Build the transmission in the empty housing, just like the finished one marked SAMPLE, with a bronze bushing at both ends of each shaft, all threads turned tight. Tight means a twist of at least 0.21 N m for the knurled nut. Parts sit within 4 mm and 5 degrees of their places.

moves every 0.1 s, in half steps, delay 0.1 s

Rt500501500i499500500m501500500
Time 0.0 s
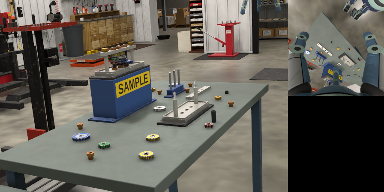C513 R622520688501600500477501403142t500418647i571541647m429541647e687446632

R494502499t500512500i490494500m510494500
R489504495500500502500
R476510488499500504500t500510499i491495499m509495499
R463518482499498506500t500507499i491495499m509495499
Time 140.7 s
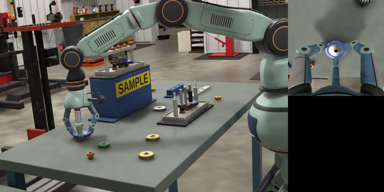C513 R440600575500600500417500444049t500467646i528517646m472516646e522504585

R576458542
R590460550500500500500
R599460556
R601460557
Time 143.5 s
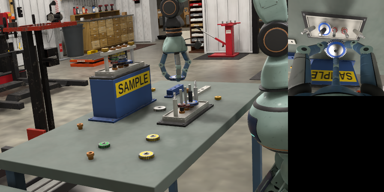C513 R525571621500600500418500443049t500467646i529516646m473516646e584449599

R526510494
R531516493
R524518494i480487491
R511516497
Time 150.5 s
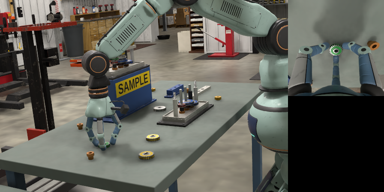C513 R460605549500600500413500450036t500473646i522513646m478513646e529495572

Rt500504500i496498500m504498500
Rt500504500i496498500m504498500
Rt500504500i499500500m501499500
Rt500502499i496498498m504497498
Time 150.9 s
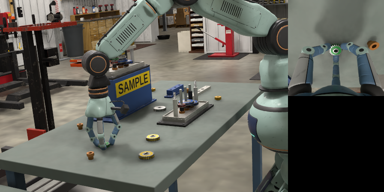C513 R460605549500600500413500450031t500477647i520511647m480512647e529495572

Rt500508496i488493494m512493494
R500500500t500513494i481489490m519489490
R500492500t500515493i480489489m520489489
R503480503
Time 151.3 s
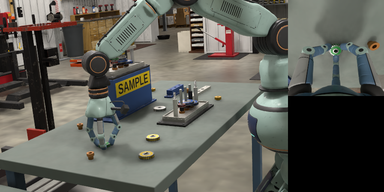C513 R460604549500600500413500450027t500478646i519510646m482511646e529495572

R515468514
R528460528m518489490
R544456544
R561456561
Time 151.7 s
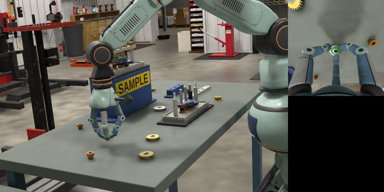C513 R466596555500600500413500450027t500478645i519510646m482511646e534485576

R572456572
R579456578
R581460580
R582462583
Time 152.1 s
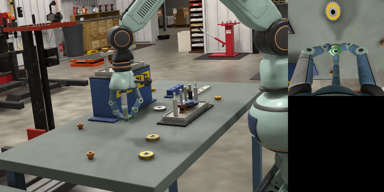C513 R483587571499600499413499450027t500478645i519510646m482511646e547469586

R582462583
R582464581
R584466581
R582468581
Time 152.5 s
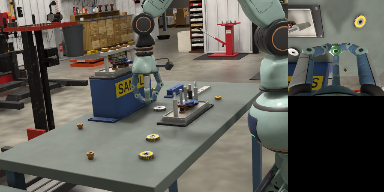C513 R501580589499600499414499450027t500478645i519510646m482511646e564457594

R579470580
R574474575
R561480561
R546484547502500499500
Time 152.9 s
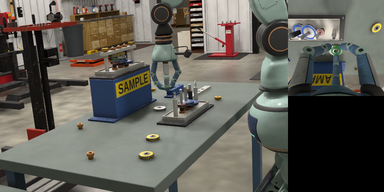C513 R517574604499600499413499450027t500478645i519510646m482511646e578451597

R531490533
R518494519
R508498510
hold
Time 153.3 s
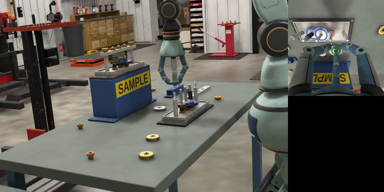C513 R522573609500600500413500450027t500478645i519510646m482511646e582449598

R500500500
hold
hold
hold
Ri480491490m518488490
